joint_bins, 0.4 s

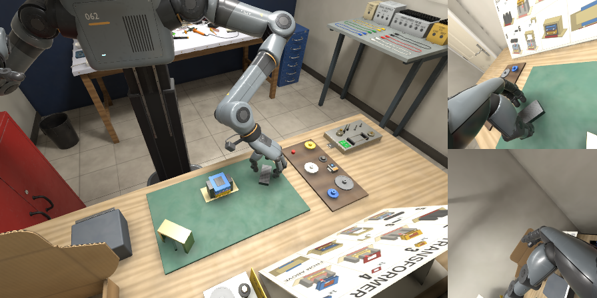R joints -6 52 23 144 -134 57 -62, 492 -185 413, 64 75 -13, 73 -66 -19, 96, tips 17 -13 122, 29 106 123, 6 107 125, -18 107 121. L joints 20 76 -56 120 27 -85 123, 474 381 40, 0 -1 -100, -44 -90 1, 45, tips 17 -16 123, 26 -78 125, 6 -78 125, -13 -40 67. Torso joints 786. Base. Camera 934 179 637, -70 10 -71, 18 98 -3

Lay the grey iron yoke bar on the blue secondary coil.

128 128 128 128 128 128 128 255 128 128 128 128 128 128 128 128 128 128 128 128 126 122 124 121 122 131 129 120 128 128 128 128 128 128 128 128 128 128 128 128 128 128 128 128
